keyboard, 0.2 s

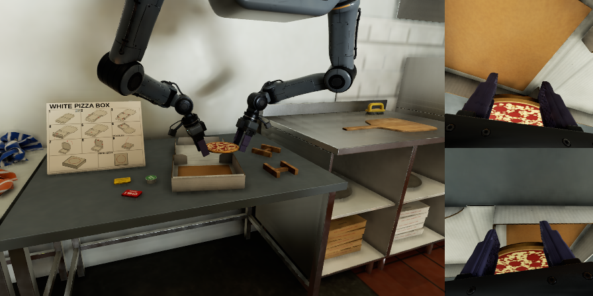R 80 364 1129, -35 93 -14, 37 0 -93, 60. L -73 364 1068, 35 93 14, -37 0 93, 60. Base. Camera 461, 1 31 95, 100 -2 0

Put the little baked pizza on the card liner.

R> x1 B -4 -2 0.8
